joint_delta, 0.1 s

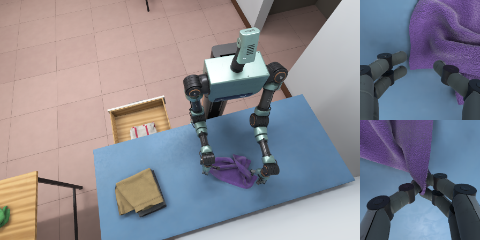R joints 4 -7 102 -6 -100 25, 461 -204 872, 10 1 -99, 89 -44 9, 0, tips 0 -5 146, 12 7 146, -12 6 146. L joints 26 -11 67 -5 -91 46, 568 128 852, 5 -9 -99, -75 -66 2, 36, tips 0 27 145, 12 -26 146, -12 -26 147. Torso joints 812. Base. Camera 682 -376 2301, -40 3 -91, 16 99 -4

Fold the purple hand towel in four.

Rt500528482i500479490m500479489 L501502495502504500500t500499500i500501500m500500500 B500500500
